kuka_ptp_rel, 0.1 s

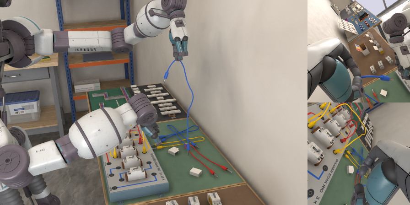R joints 58 30 -47 89 89 -73 -83, 711 -19 190, 37 25 -89, -43 90 7, 11, tips 24 36 133, 26 81 135, 8 54 93. L joints 88 34 -52 80 89 -84 -20, 775 120 483, 2 -3 -100, -47 88 -4, 0, tips 25 -48 134, 28 -65 135, 9 -56 78. Torso joints 568. Base. Camera 1005 -1167 843, -24 89 -38, 97 24 -4

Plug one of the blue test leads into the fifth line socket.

R: GRIP(10.7)
L: PTP_REL {A1 -0.57, A2 0.49, A3 0.09, A4 2.76, A5 -0.29, A6 0.20, A7 2.10}
